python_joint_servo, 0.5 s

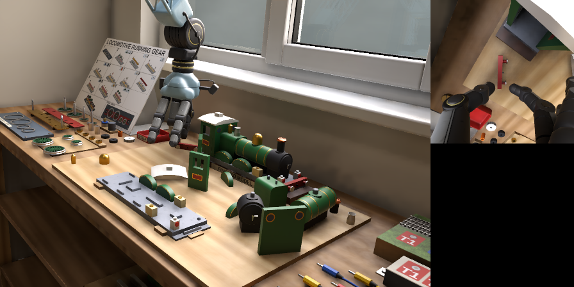R joints -26 49 -4 90 4 42 156, 733 293 57, -1 -1 -100, -71 -71 2, 29, tips 0 -27 176, 30 124 157, 0 25 178, -30 124 157. Torso joints 477. Camera 260 -745 397, 47 83 -30, 88 -47 7
arm.servo_j([-0.461, 0.852, -0.070, 1.578, 0.066, 0.728, 2.723])
arm.gripper.move(0.029)
arm.move_thumb(0.000, -0.027, 0.176)
arm.move_index(0.030, 0.124, 0.157)
arm.move_middle(0.000, 0.025, 0.178)
arm.move_ring(-0.030, 0.124, 0.157)
torso.move(0.477)

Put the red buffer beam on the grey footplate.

arm.servo_j([-0.459, 0.880, -0.069, 1.574, 0.068, 0.703, 2.712])
arm.gripper.move(0.021)
arm.move_thumb(0.000, -0.021, 0.176)
arm.move_middle(0.000, 0.020, 0.178)
